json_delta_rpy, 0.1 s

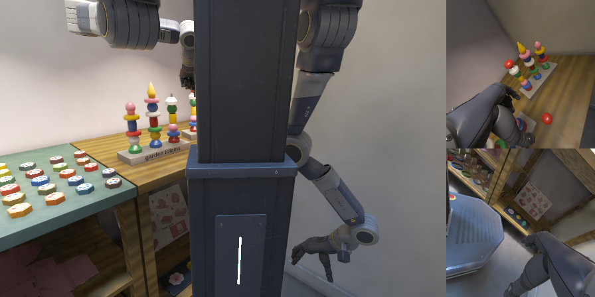R 104 -289 546, 0 0 -100, 65 76 0, 96, tips 15 -12 123, 21 106 124, 4 106 125, -13 107 122, -28 104 102. L 478 92 1071, 2 -9 -100, -98 -18 -1, 53, tips 15 0 124, 15 -93 125, 6 -44 74, -10 -40 66, -22 -39 59. Base. Camera -475 50 1172, 94 -7 -32, -7 -100 1

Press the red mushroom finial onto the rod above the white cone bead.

{"left": {"position": {"x": 5.0, "y": -5.0, "z": -18.2}, "rotation": {"roll": 0.5, "pitch": 0.2, "yaw": 2.0}}}
